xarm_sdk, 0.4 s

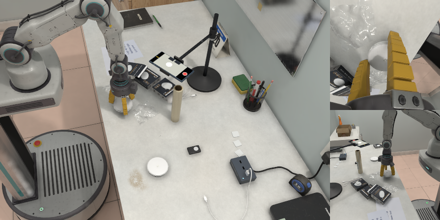R 398 -78 35, 0 0 -100, -87 -49 0, 78. Camera 273 -980 1123, 21 59 -78, 96 -28 4
arm.set_servo_cartesian([397.6, -78.4, 35.0, -179.9, -0.1, -60.7])
arm.set_gripper_position(656)

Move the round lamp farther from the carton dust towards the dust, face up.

arm.set_servo_cartesian([393.4, -76.7, 41.7, -180.3, 0.1, -60.2])
arm.set_gripper_position(597)
